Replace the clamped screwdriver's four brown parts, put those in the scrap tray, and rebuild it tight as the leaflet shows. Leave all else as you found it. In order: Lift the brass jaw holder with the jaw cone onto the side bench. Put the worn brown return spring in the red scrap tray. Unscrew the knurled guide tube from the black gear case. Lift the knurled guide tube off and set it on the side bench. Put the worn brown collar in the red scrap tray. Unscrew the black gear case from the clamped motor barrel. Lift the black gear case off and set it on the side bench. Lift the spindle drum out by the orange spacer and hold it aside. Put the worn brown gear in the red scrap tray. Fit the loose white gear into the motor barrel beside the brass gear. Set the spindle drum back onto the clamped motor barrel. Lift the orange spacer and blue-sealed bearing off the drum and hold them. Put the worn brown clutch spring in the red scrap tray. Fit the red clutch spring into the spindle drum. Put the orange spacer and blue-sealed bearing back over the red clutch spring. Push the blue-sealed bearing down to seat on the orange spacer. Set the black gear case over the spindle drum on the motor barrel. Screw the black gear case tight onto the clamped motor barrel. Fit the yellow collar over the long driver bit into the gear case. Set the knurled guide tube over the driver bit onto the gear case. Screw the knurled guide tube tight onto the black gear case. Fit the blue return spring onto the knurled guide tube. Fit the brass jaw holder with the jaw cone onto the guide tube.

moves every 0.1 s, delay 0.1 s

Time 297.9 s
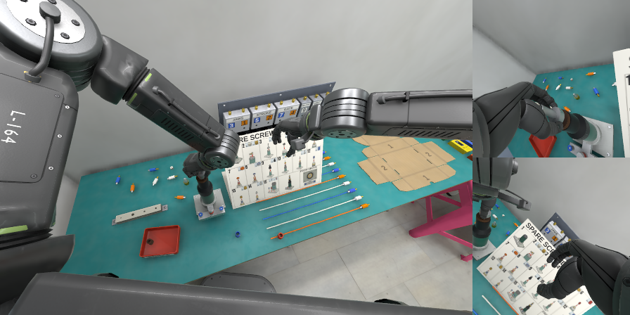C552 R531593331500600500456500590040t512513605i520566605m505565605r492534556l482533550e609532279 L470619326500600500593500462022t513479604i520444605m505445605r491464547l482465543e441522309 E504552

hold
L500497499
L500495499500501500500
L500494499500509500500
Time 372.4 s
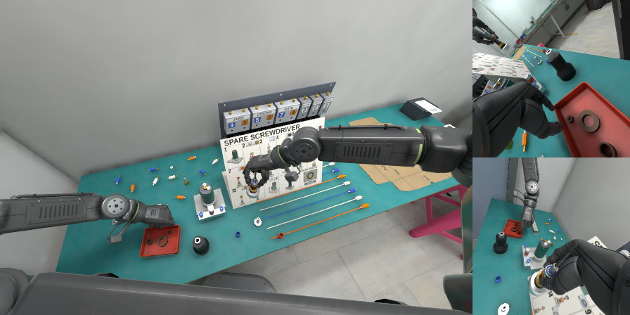C552 R513621318490597478408500540014t512525604i520551605m504553605r491536547l482535543e603554290 L437660298500600500401500484012t512479604i512443605m506464558r492466552l482466547e376564263 E504552

L521465559500480500500m500500502r500500502l500500501
L520473567500479500500l501501502
L515480572500478500500
L508486574501479499500m500499501
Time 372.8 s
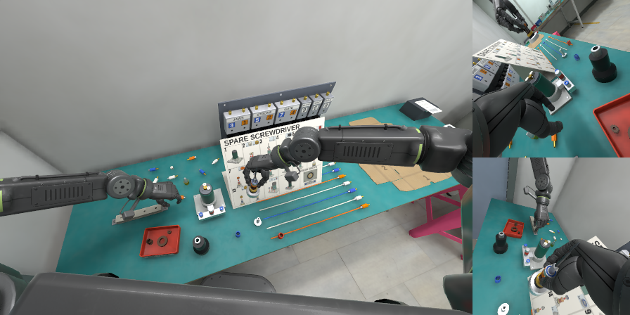C552 R513621318490597478409500540014t512525604i520551605m504553605r491536547l482535543e603554290 L444649319500600499408499462011t512478604i513443605m506465561r492466555l482467549e378561271 E504552

L498492574501479499500
L488498574501479499500
L477504572501478500500m499499501e521507530
L468509568501478500500
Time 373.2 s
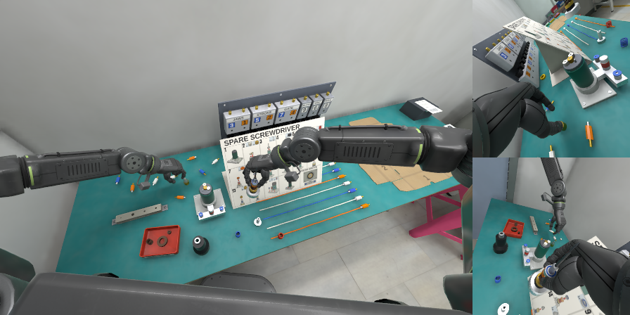C552 R513621318490597478409500540014t512525604i520551605m504553605r491536547l482535543e603554290 L441648342500600499418500442012t512478604i513443605m506464562r492466555l482467550e384562281 E504552

L461516563501478500500
L457522558501479500500
L458531548501480501500
L464538537501481501500
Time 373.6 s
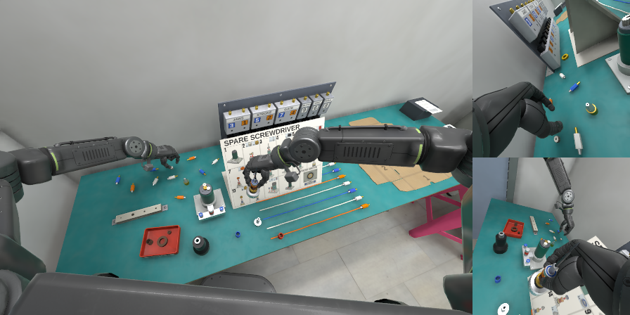C552 R513621318490597478409500540014t512525604i520551605m504553605r491536547l482535543e603554290 L429654361501600499433500425012t512478604i513443605m505463562r492466555l482467550e390569287 E504552

L475541523501485501500
L485538512501490501500
L492527503
hold
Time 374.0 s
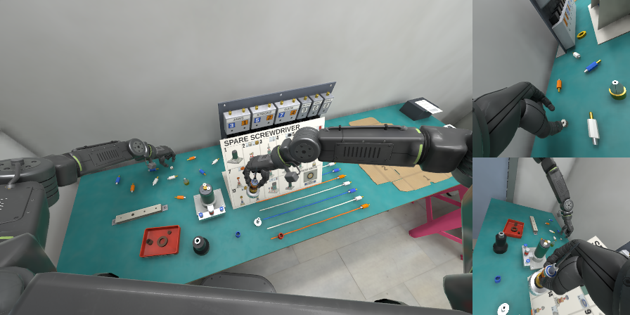C553 R513621318490597478409500540014t512525604i520551605m504553605r491536547l482535543e603554290 L423665367500600500444500417012t512478604i513443605m505463562r492466555l482467550e397578290 E504552

L499506498
L500502498
hold
hold
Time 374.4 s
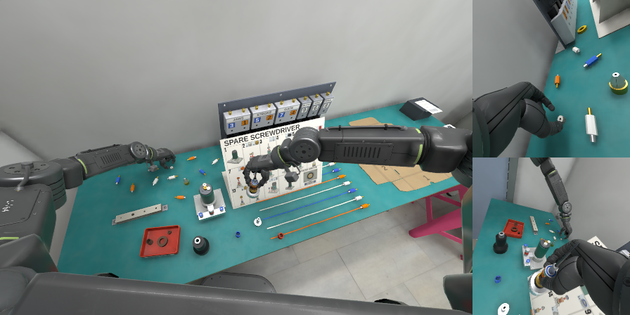C553 R513621318490597478409500540014t512525604i520551605m504553605r491536547l482535543e603554290 L422667367500600500444500417012t512478604i513443605m505463562r492466555l482467550e397580290 E504552

hold
hold
L501498499
L502498499
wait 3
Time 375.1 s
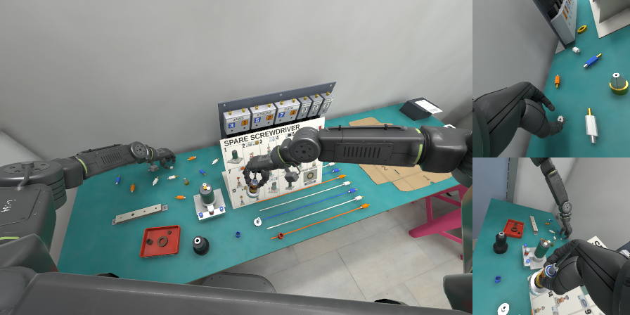C553 R513621318490597478409500540014t512525604i520551605m504553605r491536547l482535543e603554290 L422667368500600500444500417012t512478604i513443605m505463562r492466555l482467550e397579290 E504552

hold
L500507500
L500514500
L500517500
L501515499
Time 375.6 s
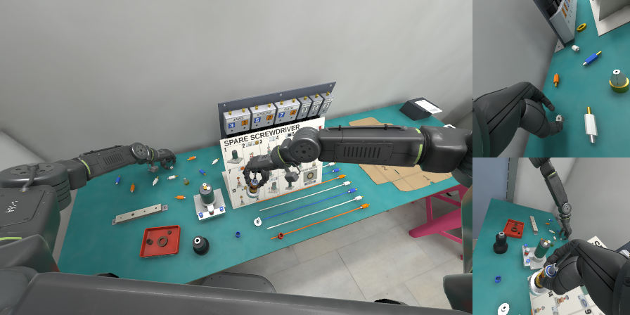C552 R513621318490597478409500540014t512525604i520551605m504553605r491536547l482535543e603554290 L422670368500600500444500417012t512478604i513443605m505463562r492466555l482467550e399583290 E504552

L500510499
hold
L500501498500499500500
hold
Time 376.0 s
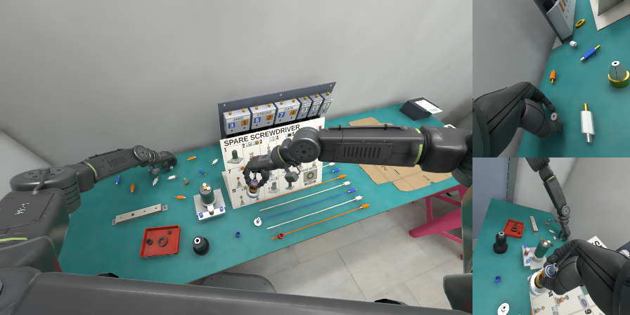C552 R513621318490597478409500540014t512525604i520551605m504553605r491536547l482535543e603554290 L422673368500600500444500417012t512478604i513443605m505463562r492466555l482467550e401585290 E504552

hold
hold
Lt500498500i500502500
Lt500495500i500504500
Rt503525490i497487495 L501499499i500505500
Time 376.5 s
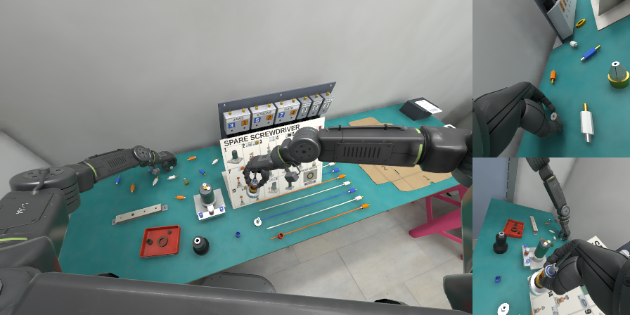C552 R513621318490597478409500540014t512525604i520551605m504553605r491536547l482535543e603554290 L422673368500600500445500417010t512476604i513443605m505463562r492466555l482467550e401585290 E504552

Lt500496500i500505500
Lt500496500i500506500
L500499499t500496500i501506500
Lt500496500i501507500
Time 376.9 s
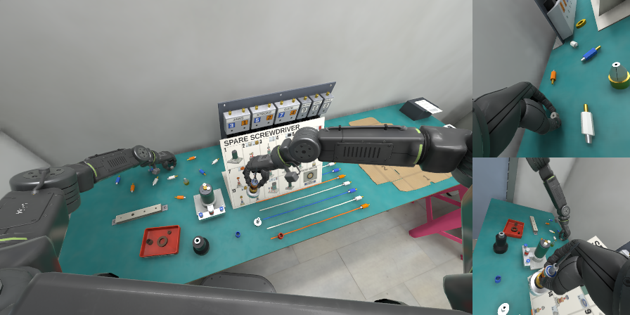C552 R513621318490597478409500540014t513525604i519551605m504552605r491536547l482535543e602554290 L422673368500600500445500417003t513471605i513448606m505463562r492466555l482467550e401585290 E504552

Li501507499
Lt501495498i501507497
Lt501490496i502511495m500500497r500500498l500500498
Lt502488495i502511495
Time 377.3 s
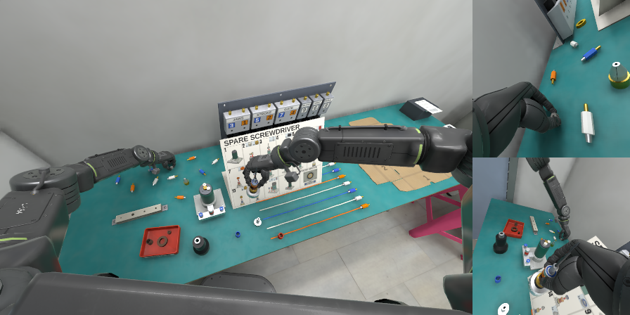C552 R513621318490597478409500540015t513525604i519551605m504552605r491536547l482535543e603554290 L422673368500600500445500417000t512470604i513452605m505463562r492466555l482467549e401585290 E504552

Lt501492497i501506498r500500497
Lt501494498i500504499m500500497l500500498
Lr500500498
Lm500500497r500500498l500499498
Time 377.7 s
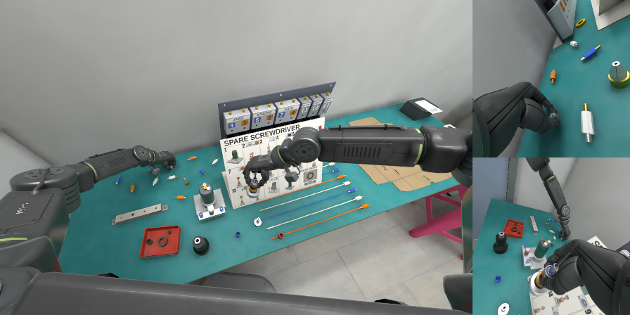C552 R513621318490597478408500540015t513525604i519551605m504552605r491536547l482535543e603554290 L422673368500600500445500417000t512470604i513451605m505463558r492466552l482467547e401585290 E504552

hold
hold
Lr499499499
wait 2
L501489499
L501479498500502500500e490482502
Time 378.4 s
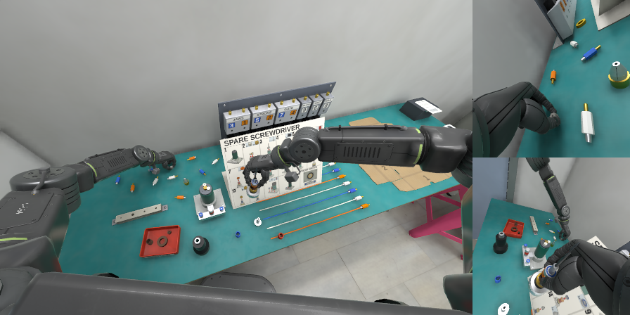C553 R513621318490597478409500540015t513525604i519551605m504552605r491536547l482535543e603554290 L422672368500600500445500417000t512470604i513451605m505463556r491465550l482466545e401585290 E504552

L504464495500508500500
L510454490500517500500t502494498i501506498
L519449480500526500500m500500499l500500499
L529449470500533500500t502493498i501508498r500499499
